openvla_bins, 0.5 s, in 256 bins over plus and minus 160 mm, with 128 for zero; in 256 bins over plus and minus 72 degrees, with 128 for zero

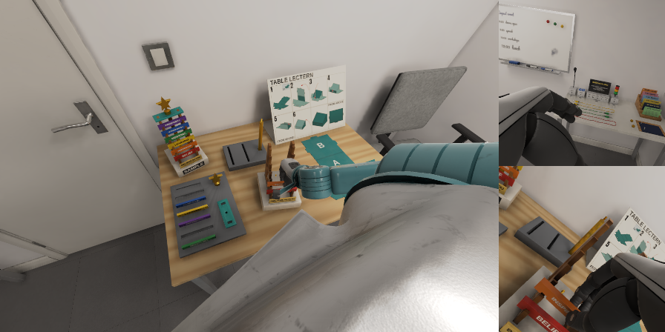R 121 52 660, -2 53 85, -11 -84 52, 4, tips 15 36 124, 21 55 125, 4 55 125. L -593 193 16, -61 5 79, 63 -57 52, 96, tips 15 12 123, 21 -106 124, 4 -106 125. Base. Head -42 51. Camera 1479, 0 -63 -78

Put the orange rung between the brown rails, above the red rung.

128 127 131 127 128 128 0 128 128 128 128 128 128 128 128 128 128 128 128 128 128 128 255 128 128 128 128 128 128 128 128 128 128 128 128 128 128
